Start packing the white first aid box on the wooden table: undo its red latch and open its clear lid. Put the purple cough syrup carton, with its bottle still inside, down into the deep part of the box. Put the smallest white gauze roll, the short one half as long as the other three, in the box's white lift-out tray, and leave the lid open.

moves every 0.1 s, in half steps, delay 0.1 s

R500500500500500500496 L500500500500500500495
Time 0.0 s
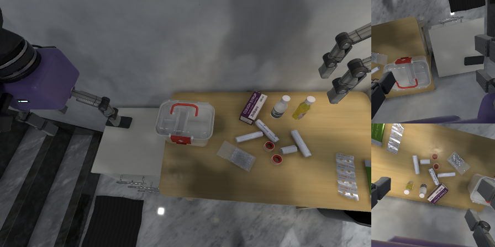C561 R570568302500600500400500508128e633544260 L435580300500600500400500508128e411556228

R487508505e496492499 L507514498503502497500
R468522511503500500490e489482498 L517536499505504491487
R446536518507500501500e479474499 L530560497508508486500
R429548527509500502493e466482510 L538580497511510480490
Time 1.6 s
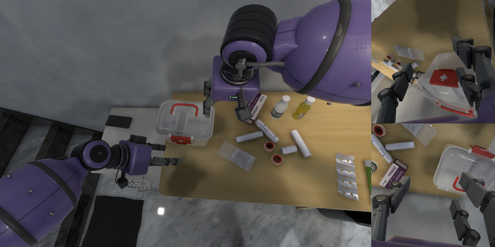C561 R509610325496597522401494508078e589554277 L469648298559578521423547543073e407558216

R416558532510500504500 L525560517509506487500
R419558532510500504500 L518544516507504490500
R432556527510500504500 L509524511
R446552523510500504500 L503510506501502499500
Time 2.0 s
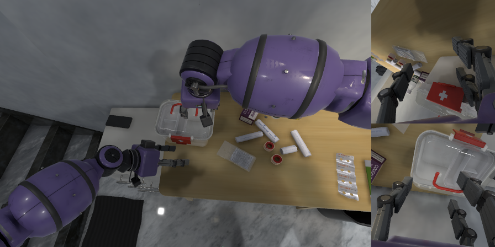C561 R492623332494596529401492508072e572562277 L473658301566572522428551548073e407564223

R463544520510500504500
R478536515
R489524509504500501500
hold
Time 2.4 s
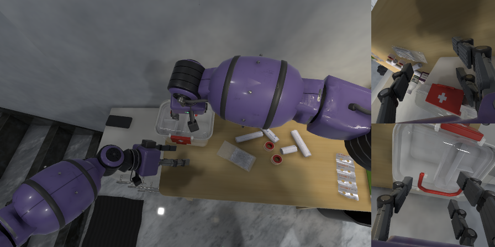C561 R487630335493594533401490507072e566567277 L473658302566572522429550549073e407565224

hold
hold
hold
R496510499
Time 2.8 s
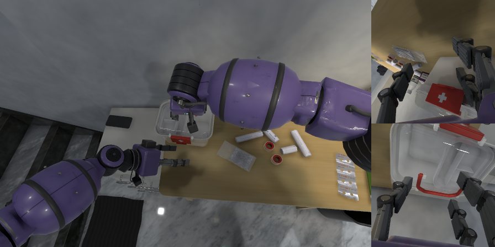C561 R487631335493594533401490507071e566567277 L473658301566572522429550549073e407565224

R491518498
R493522496 L502498510500496500500
R496522499 L504498520500494500500
R499524499 L504498522500494500500
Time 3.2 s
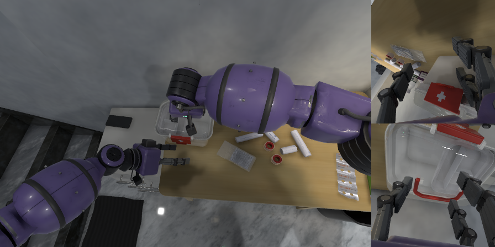C561 R485635335493594533401490507071e565569277 L473658303565572524427550547073e407565225

R500522500 L504498522500494500500
R500516500 L502492515
R501520499500500500497 L500486508
R500520497500500500506 L500482506
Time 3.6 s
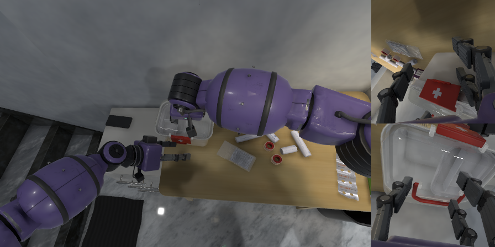C561 R485637335492594534401489508072e565570277 L474657306565572524426551544074e408566226

R500520497 L500480506503500500497
L500482503
R498522496498498496490 L499484499504502501497
R498520496498498496490 L498486496
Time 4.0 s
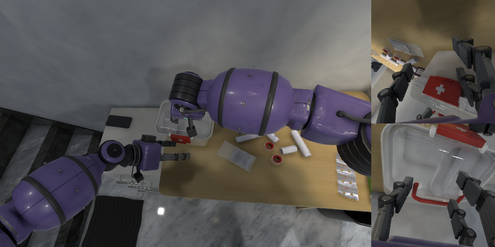C561 R485636335492594534401489509068e565570277 L474655305565572525426551544074e407564224

R498522496500498497505 L498488493
R497524497500498497506 L497490492
L498490490
L500490492
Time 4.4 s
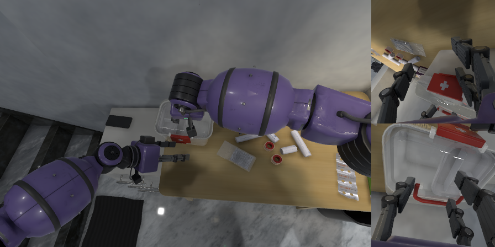C561 R485637335492594534401489509073e565571277 L474652303564572525426550545071e407562222

R499518499500496497493 L498490493
hold
R500520497499498499500
hold
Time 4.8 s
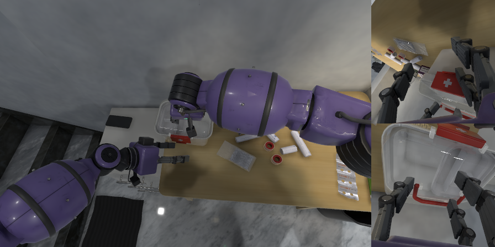C561 R485637335492594534401489508068e565571277 L473651302564572526426550545071e407561220

hold
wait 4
L499502504
hold
hold
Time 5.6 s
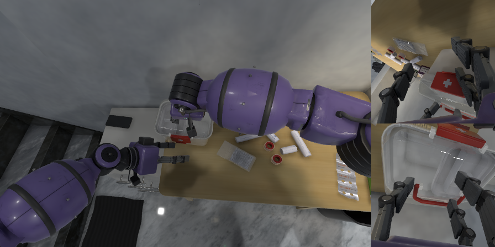C561 R485637335492594534401489508068e565571277 L473651302565572525426550545071e407561221

hold
L499512501
L497526503
L497538506
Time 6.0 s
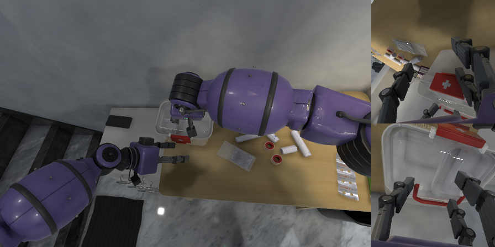C561 R485637335492594534401489508068e565571277 L473653302565572525426550545071e407563222

L498540511
L499528518
L502512524
L502502524500500500500
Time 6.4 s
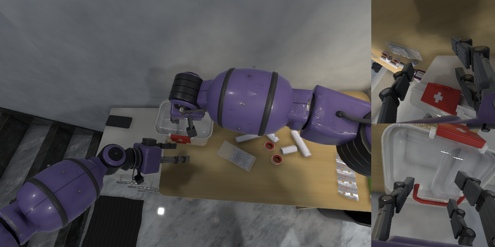C561 R485637335492594534401489508068e565571277 L474659306565572525426550545071e408567226

L501500520
hold
hold
hold
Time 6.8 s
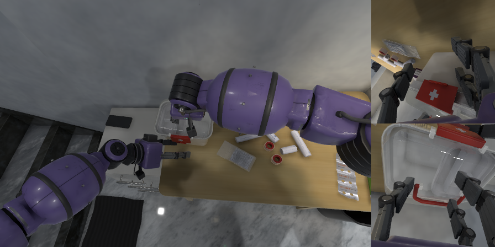C561 R485637335492594534401489508068e565571277 L474659308565572525426550545071e408568228

L499496501
L499490501
L499488501
L500488500
L500486500
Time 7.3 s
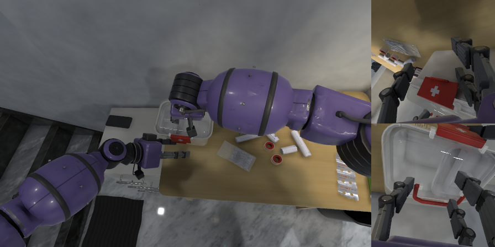C561 R485637335492594534401489508068e565571277 L473657308565572525426550545071e408567226

L501486499
L501486496
L501488493
L501490490
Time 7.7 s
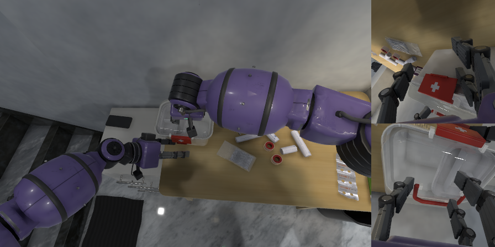C561 R485637335493594534401489508068e565571277 L473655307565572525426551544072e407565225

L501490490
L502490491
L502490491
L500492492
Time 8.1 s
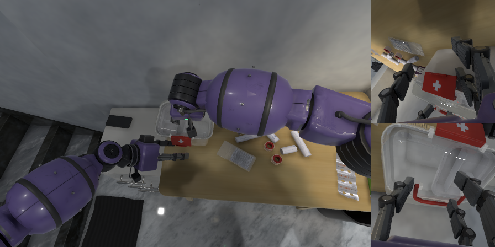C561 R485637335493594534401490508068e565571277 L473653304564572525426550545071e407563222

L500492494
hold
L499500501
hold
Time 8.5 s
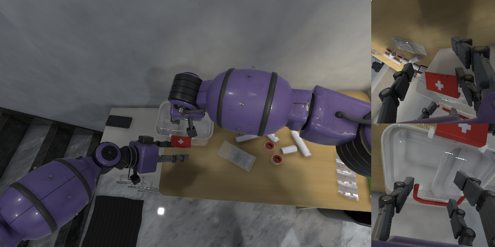C561 R485637335493594534401490508068e565571277 L473651303565572525426550545071e407562221

hold
R511498502500502500500
R527474506501504501503 L499500501
R551448512503506503500 L501496499
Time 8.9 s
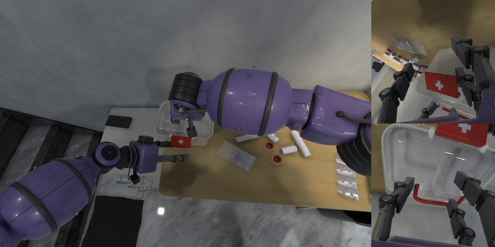C561 R487636335493594534401490509067e568569278 L473652303565572525426551545071e407562221

R571436514502510504509e571472508 L504492496
R590456518500514506500 L505488494500498500500
R601486523500516506503 L504486496
R605506531497518503500 L503484500
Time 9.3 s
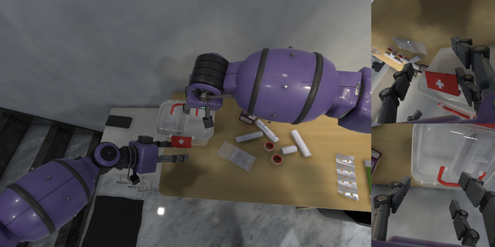C561 R501625338493593536402486515077e581565279 L473650302565572526426550545071e407561220

R602516534494518500503 L501478501500498500500
R596528540490518499500 L503468506500492497500
R591536546486518498504 L505460510498488496500
R587540547484518496500 L508450515495484493500
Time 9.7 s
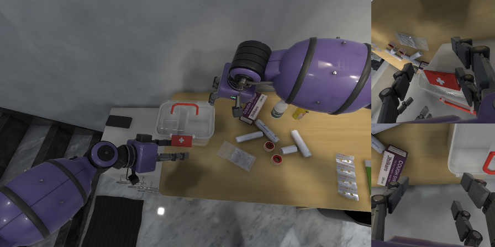C561 R523628345496594533405486528083e597566279 L474645303564571528425551542071e407559218

R583542546484518496500 L509442519495482493500
R580546544484518496500 L509436525495478490500
R571552541486516498503 L511430532495476490500
R558562532486516498500 L510430539495476490500e498500493
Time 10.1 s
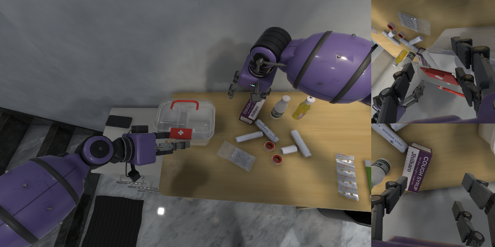C561 R544639356502598519411493544089e596575280 L476630308563569536423557527071e407555214

R546568526487516496500 L510432545497476489500
R530562517490512496500 L512436552497474489500
R517546511494508497500 L512442555495474490500
R509524505 L514444559497476489500
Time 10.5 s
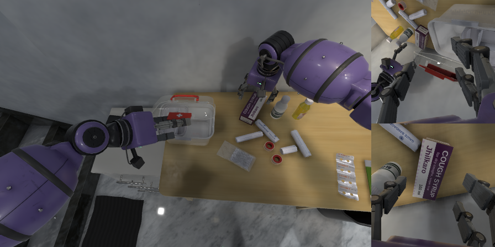C561 R553653361505599509415499553090e587584280 L478616318560566545423564510071e407556216

R503508503501502499500 L512448563498476487500
L514454567498476487500
L514458570497476489500
L514464573498476490500
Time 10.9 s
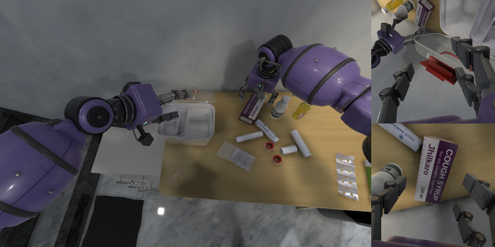C561 R554655361505599509416499555090e587584280 L481605332557562554429570494071e409560226

L514470573500476489500
L511476573500476489500
R499500499 L510482572500478489500
L510488569500480492500e523512551
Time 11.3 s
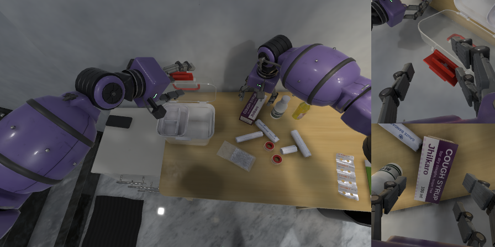C561 R554655362505599509416499555090e587584280 L484598349552559562437576481071e413564237

L507494563500482492500e523508546
L506496549501484493500
L503500535501488496500
L499500518
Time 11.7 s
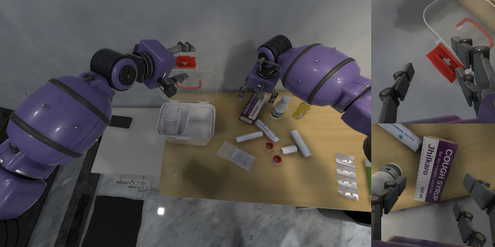C561 R554655361505599509416499555090e587584280 L486597361547556568445579473071e417566246

hold
L500500500
hold
hold
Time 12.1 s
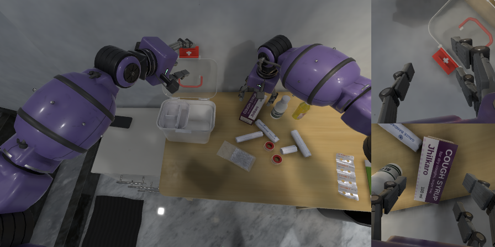C561 R553655361505599509416499555090e587584280 L486597363546556569445579473071e417566246

hold
hold
L500500497
hold
hold
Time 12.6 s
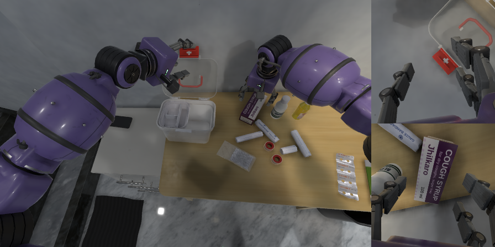C561 R553655361505599509416499555090e587584280 L486597362546556569445579473071e417566246

hold
R500516500
R501534501
R503552500499502499500
R501558499499502499496
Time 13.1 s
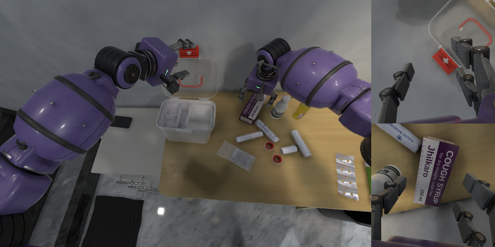C561 R554660362505599509416500555090e585588280 L486597362546556569445579473071e417566246

R501558499
R501546501500500500494
R500534500
R499524501
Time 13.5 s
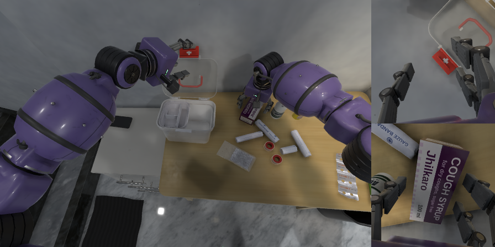C561 R554671361506600508417501555087e580594279 L486597362546556569445579473071e417566246

R500512500
hold
hold
R500500500500500500471
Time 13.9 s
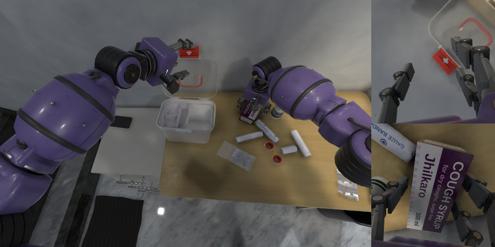C561 R554673361506599508417500555084e580595279 L486597362546556569445579473071e417566246

hold
hold
hold
hold
hold
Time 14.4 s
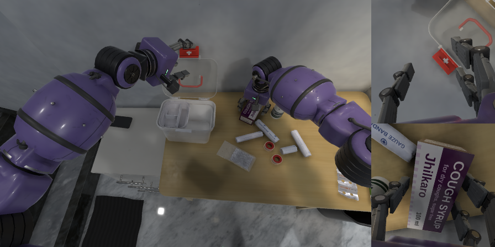C561 R554673361506599508417500555065e580595279 L486597362546556569445579473071e417566246

hold
hold
hold
R500500500500500500494
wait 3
